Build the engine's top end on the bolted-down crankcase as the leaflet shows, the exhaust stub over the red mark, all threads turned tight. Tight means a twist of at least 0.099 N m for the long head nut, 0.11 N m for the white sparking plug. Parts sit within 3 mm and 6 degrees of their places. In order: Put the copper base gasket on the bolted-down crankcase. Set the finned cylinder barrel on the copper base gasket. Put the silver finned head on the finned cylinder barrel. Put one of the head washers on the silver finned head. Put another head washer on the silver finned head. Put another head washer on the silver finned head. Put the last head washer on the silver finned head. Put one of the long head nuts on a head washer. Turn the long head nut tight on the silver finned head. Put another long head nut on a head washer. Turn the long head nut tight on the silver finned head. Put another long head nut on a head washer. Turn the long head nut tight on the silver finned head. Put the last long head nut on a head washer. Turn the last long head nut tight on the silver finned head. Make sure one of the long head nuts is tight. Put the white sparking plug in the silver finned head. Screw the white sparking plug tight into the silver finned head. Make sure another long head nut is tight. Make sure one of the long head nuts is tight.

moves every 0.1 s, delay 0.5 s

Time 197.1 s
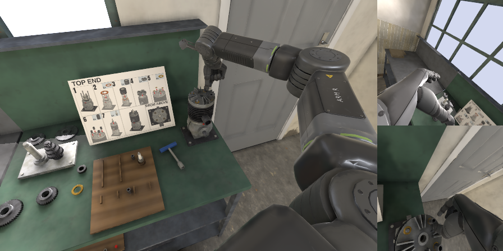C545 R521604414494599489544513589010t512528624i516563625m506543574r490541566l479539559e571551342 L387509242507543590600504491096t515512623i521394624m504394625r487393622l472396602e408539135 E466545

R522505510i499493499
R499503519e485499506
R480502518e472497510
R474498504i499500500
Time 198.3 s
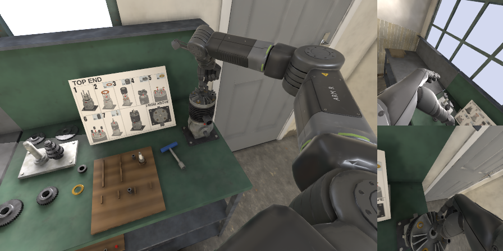C545 R516603410495599489544512589008t515530624i515564625m506543574r490541566l479539559e570550342 L387510242507544590600503491096t515512623i521394624m504394625r487393622l472396602e409539134 E466545

R479495489e496496502
R499496481e514494494
R520498482
R526501496
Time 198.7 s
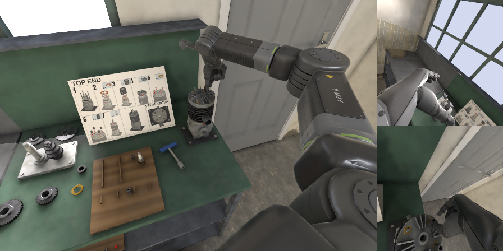C545 R521604414494599489544513589010t513528625i515564625m506543574r490541566l479539559e571551342 L387509242507543590600504491096t515512623i521394624m504394625r487393622l472396602e408539135 E466545

R522506510i499493498
R500503520
R480501519i500499500
R472498503
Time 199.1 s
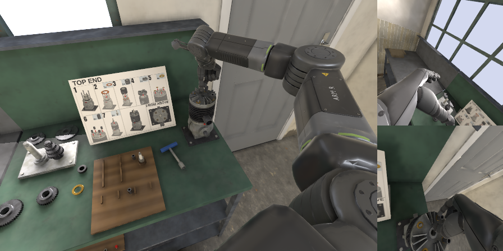C545 R517603409494599490544512589010t515530625i516567626m506543574r490541566l479539559e570550342 L387510242507544590600503491096t515512623i521394624m504394625r487393622l472396602e410539134 E466545

R476495487
R499496477t503503499
R522497477
R530501496e523499492
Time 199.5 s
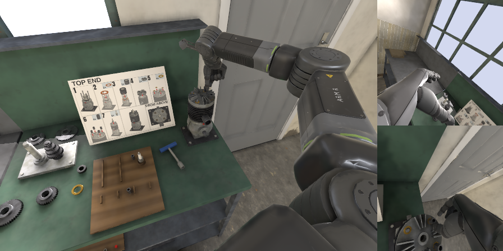C545 R521604414494599489544513589010t511528625i515563625m506543574r490541566l479539559e571551342 L387509242507543590600504491096t515512623i521394624m504394625r487393622l472396602e408539135 E466545

R532506516e507500498
R518506525i496500499e485500506
R500503525i496510502
R488500506i496515504
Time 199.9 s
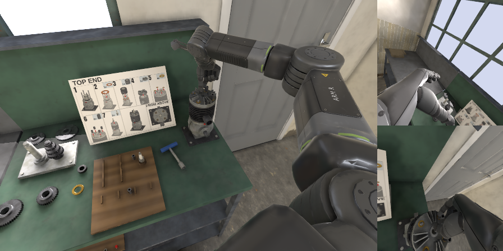C545 R516603408494599490543512589009t515530624i517565626m506543574r490541566l479539559e570551342 L387510242507544590600503491096t515512623i521394624m504394625r487393622l472396602e410539134 E466545

R482496484t498505500i498504501
R499496472i499500500
R519497475i500499500
R528502495i500496499
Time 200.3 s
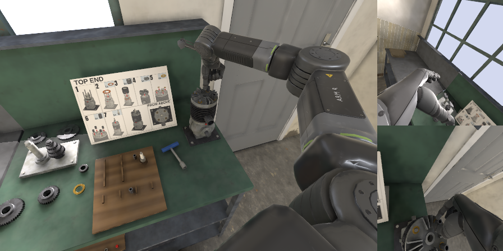C545 R521604414494599489543512589008t517528624i517558624m506543574r490541566l479539559e573550342 L387510242507543590600503491096t515512623i521394624m504394625r487393622l472396602e411539134 E466545

R523505515i500489498
R501503527i500496499e481499508
R479502526t500499500i500499500e467498511
R478500513503497499500
